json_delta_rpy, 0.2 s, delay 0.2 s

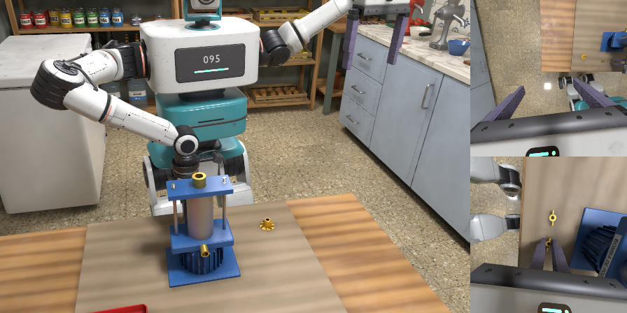R 345 -137 29, 0 0 -100, 99 -14 0, 16. L 380 347 448, 0 0 -100, 0 -100 0, 128. Base. Camera 1165 -334 732, -80 32 -50, 36 93 2

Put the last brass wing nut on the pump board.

{"right": {"grip": 0.21}}
